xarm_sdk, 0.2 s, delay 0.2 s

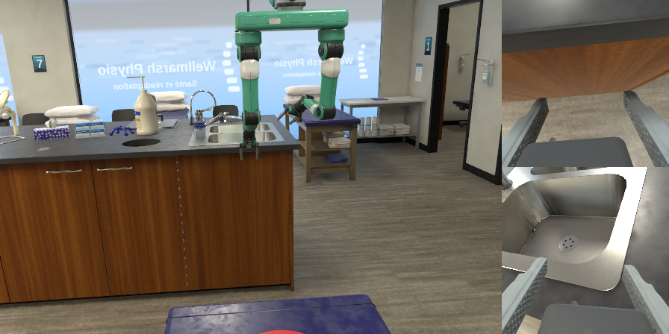R 440 -31 394, 70 44 -56, 27 -89 -36, 80. L 329 200 199, 48 0 -88, 0 -100 0, 80. Base. Camera -2039 316 793, 96 -5 -27, -6 -100 -4
right.set_servo_cartesian([439.5, -30.8, 393.9, -147.1, -48.0, -8.9])
right.set_gripper_position(850)
left.set_servo_cartesian([329.4, 199.6, 199.2, 180.0, -28.7, 0.0])
left.set_gripper_position(850)
base.move(0.0, 0.0, 0.0)

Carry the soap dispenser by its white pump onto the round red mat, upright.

right.set_servo_cartesian([532.5, -81.3, 454.5, -163.1, -60.9, 5.9])
left.set_servo_cartesian([329.5, 199.6, 199.1, 180.0, -28.7, 0.0])
